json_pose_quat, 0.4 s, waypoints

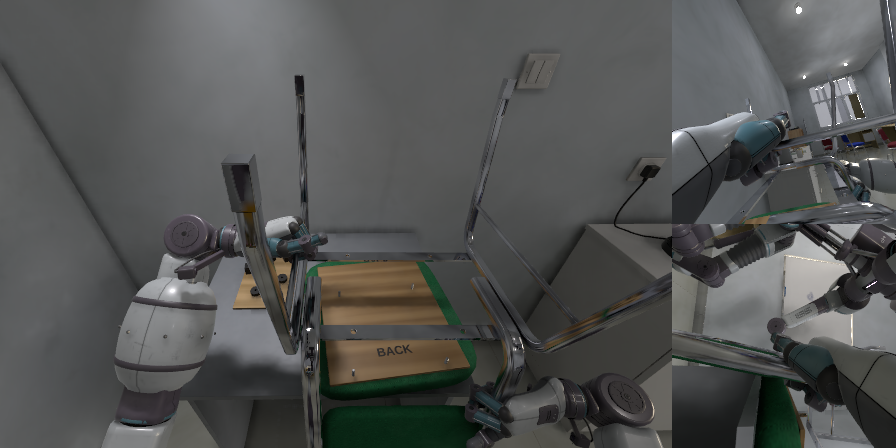R 508 -259 785, 61 70 -36, -61 71 35, 0, tips 85 118 98, 32 60 96, 7 51 70. L 617 30 1014, -20 -76 -62, -26 65 -71, 0, tips 71 -123 96, 32 -57 70, 7 -56 69. Base. Head 0 35. Camera 226 0 1401, 81 0 -58, 0 -100 0
{"right": {"position": [0.508, -0.259, 0.785], "rotation": [0.461, -0.193, 0.803, 0.326], "gripper": 0.000, "thumb": [0.085, 0.118, 0.098], "index": [0.032, 0.060, 0.096], "middle": [0.007, 0.051, 0.070]}, "left": {"position": [0.617, 0.030, 1.014], "rotation": [0.148, 0.077, -0.897, 0.410], "gripper": 0.000, "thumb": [0.071, -0.123, 0.096], "index": [0.032, -0.057, 0.070], "middle": [0.007, -0.056, 0.069]}, "base": [0.000, 0.000, 0.000], "head": [0.001, 0.619]}

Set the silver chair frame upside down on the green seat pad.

{"right": {"position": [0.505, -0.264, 0.788], "rotation": [0.471, -0.193, 0.796, 0.329], "thumb": [0.084, 0.118, 0.099], "index": [0.032, 0.059, 0.089], "middle": [0.007, 0.054, 0.066]}, "left": {"position": [0.621, 0.038, 1.022], "rotation": [0.150, 0.078, -0.895, 0.413], "index": [0.033, -0.060, 0.070], "middle": [0.007, -0.059, 0.065]}}
